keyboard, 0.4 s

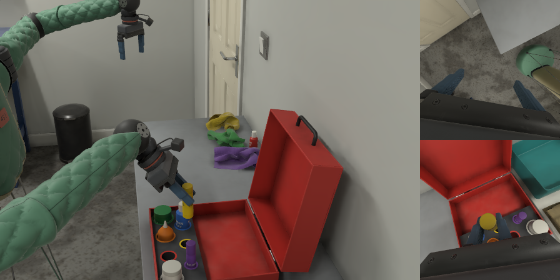R -47 655 999, 64 77 -3, -4 0 -100, 26. L -314 547 1891, 0 100 0, -50 0 -86, 110. Base. Camera 831, 0 45 90, 100 -1 0

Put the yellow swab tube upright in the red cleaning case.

R> a2 f47 s8 x4 L> d1
